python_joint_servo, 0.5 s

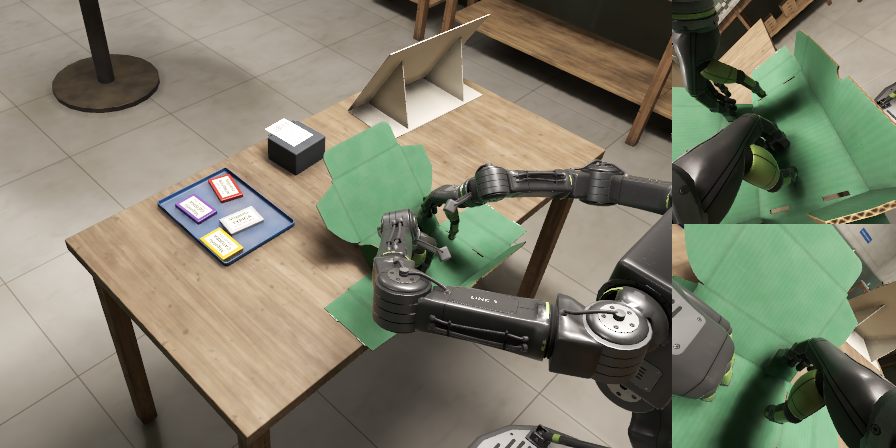R joints 56 22 -65 98 25 -90 67, 539 -66 861, 0 -1 -100, 99 -11 0, 70, tips 15 4 125, 22 89 126, 4 89 125, -12 89 122, -28 92 108. L joints 83 30 -106 83 108 -44 -40, 496 61 819, -1 8 -100, -13 99 8, 31, tips 15 -25 125, 21 -70 125, 4 -70 125, -12 -70 121, -28 -72 109. Torso joints 401. Base. Camera -56 936 1921, 50 -53 -69, -70 -71 5
right.servo_j([0.985, 0.383, -1.137, 1.702, 0.432, -1.577, 1.171])
right.gripper.move(0.070)
right.move_thumb(0.015, 0.004, 0.125)
right.move_index(0.022, 0.089, 0.126)
right.move_middle(0.004, 0.089, 0.125)
right.move_ring(-0.012, 0.089, 0.122)
right.move_little(-0.028, 0.092, 0.108)
left.servo_j([1.456, 0.528, -1.842, 1.451, 1.886, -0.761, -0.706])
left.gripper.move(0.031)
left.move_thumb(0.015, -0.025, 0.125)
left.move_index(0.021, -0.070, 0.125)
left.move_middle(0.004, -0.070, 0.125)
left.move_ring(-0.012, -0.070, 0.121)
left.move_little(-0.028, -0.072, 0.109)
torso.move(0.401)
base.move(0.000, 0.000, 0.000)

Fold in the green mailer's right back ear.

right.servo_j([0.983, 0.364, -1.144, 1.664, 0.420, -1.551, 1.166])
right.gripper.move(0.071)
right.move_index(0.021, 0.090, 0.126)
right.move_middle(0.004, 0.089, 0.126)
right.move_ring(-0.012, 0.090, 0.122)
right.move_little(-0.028, 0.092, 0.109)
left.servo_j([1.453, 0.523, -1.855, 1.451, 1.872, -0.756, -0.695])
left.gripper.move(0.034)
left.move_index(0.021, -0.077, 0.126)
left.move_middle(0.004, -0.069, 0.125)
left.move_ring(-0.012, -0.070, 0.122)
